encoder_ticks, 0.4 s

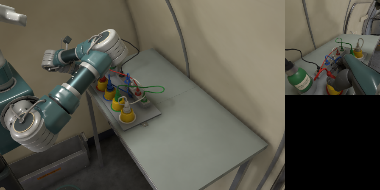R joints 110 -8 -108 114 -111 115 27, 450 108 99, 73 18 -66, 27 -96 4, 5, tips 17 33 124, 16 61 124, 7 46 62, -10 43 56, -20 38 54. Torso joints 629. Base. Camera -13 -707 794, 49 56 -67, 75 -66 0
3299,1955,818,3341,784,3354,2354,5,17,33,124,16,61,124,7,46,62,-10,43,56,-20,38,54,629,0,0,2048

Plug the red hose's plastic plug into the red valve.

3280,2021,910,3304,842,3341,2132,8,16,30,124,16,62,124,7,44,66,-10,42,58,-21,39,57,629,0,0,2048
